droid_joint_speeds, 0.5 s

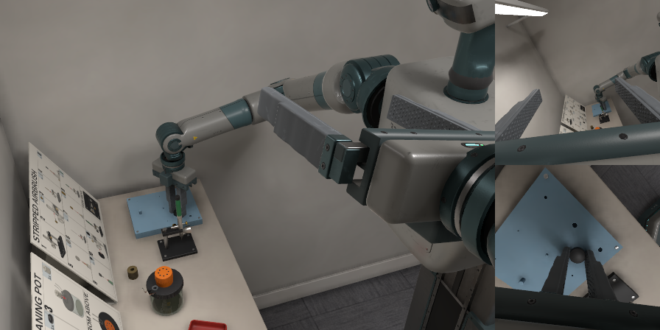R joints 0 60 -10 89 -120 81 148, 439 -611 33, 1 0 -100, -58 81 0, 27. L joints 102 71 -50 106 -23 66 -42, 418 239 842, 7 -98 -16, -97 -3 -24, 128. Torso joints 841. Base. Camera 629 604 1078, -26 -77 -59, -95 32 0

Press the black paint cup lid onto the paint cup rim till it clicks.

[-0.39, 0.23, 0.25, 0.35, 0.11, -0.26, -0.17, 0.86, 0.00, 0.00, 0.00, 0.01, 0.00, 0.00, 0.00, 0.00, 0.002, 0.000, 0.000, 0.000]
